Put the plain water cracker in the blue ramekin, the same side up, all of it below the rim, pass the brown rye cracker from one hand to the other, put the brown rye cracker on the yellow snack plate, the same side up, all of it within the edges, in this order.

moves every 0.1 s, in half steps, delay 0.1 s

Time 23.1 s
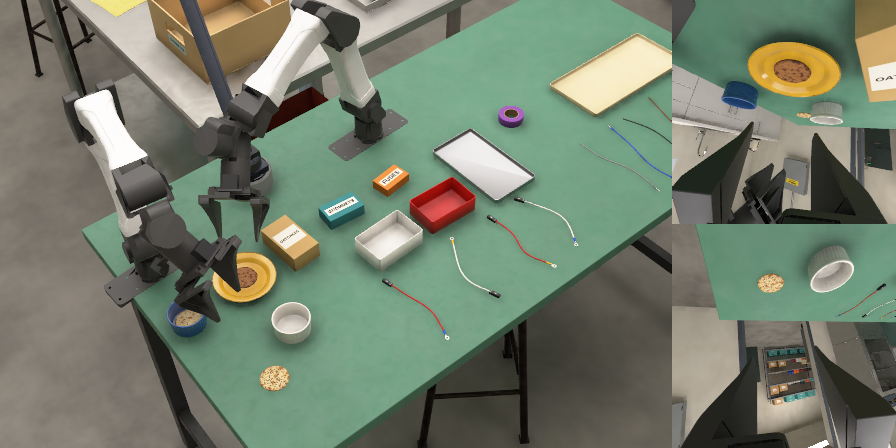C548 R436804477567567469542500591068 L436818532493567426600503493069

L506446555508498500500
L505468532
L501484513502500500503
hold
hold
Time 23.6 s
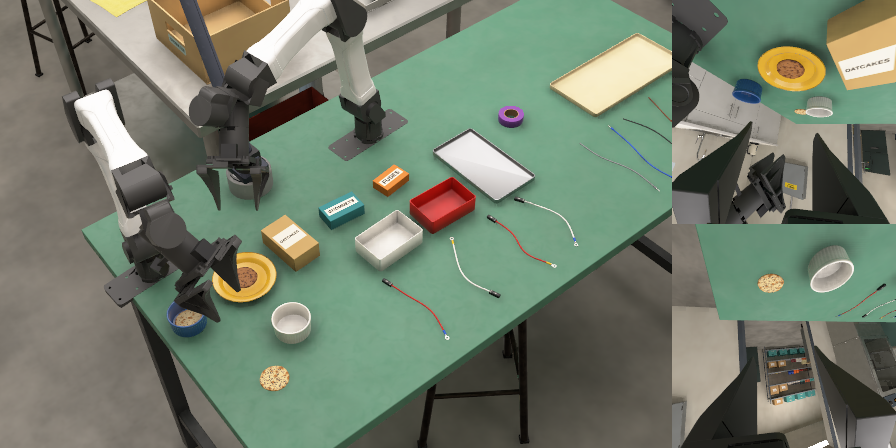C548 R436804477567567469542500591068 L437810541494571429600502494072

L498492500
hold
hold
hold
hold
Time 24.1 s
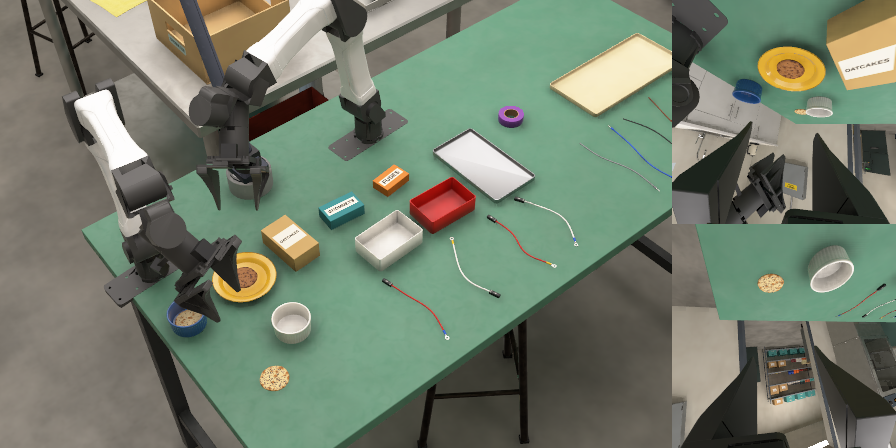C548 R436804477567567469542500591068 L437810541494570429600502494072

hold
hold
hold
hold
hold
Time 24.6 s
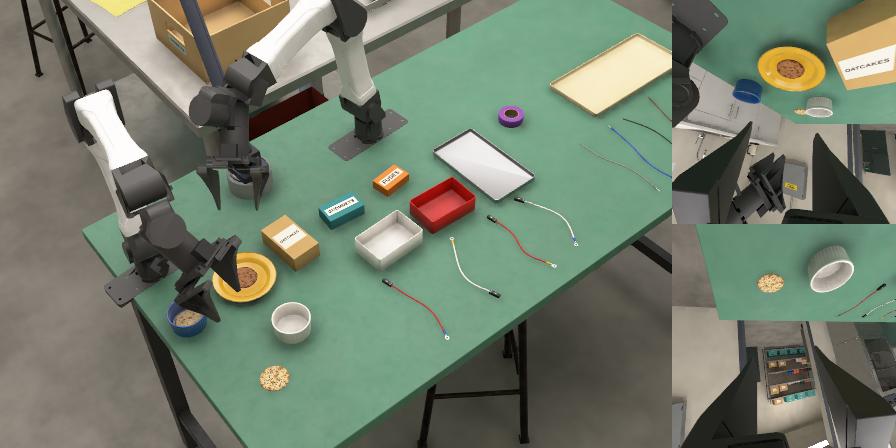C548 R436804477567567469542500591068 L437810541494570429600502494072

done
